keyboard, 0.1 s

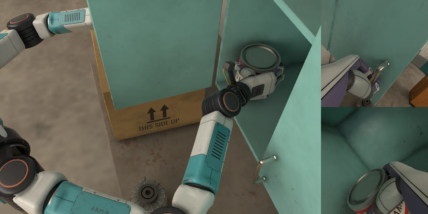R 248 665 644, 12 29 95, 99 0 -13, 93, tips 14 -9 122, 20 108 116, 3 105 123, -14 106 119, -28 100 99. L -150 706 638, -29 44 -85, -95 1 33, 0, tips 14 -44 121, 21 -49 119, 3 -47 120, -13 -52 120, -28 -50 106. Camera 1231, -3 80 60, 100 4 0

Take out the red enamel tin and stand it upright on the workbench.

R> a17 r2 s10 q2 x8
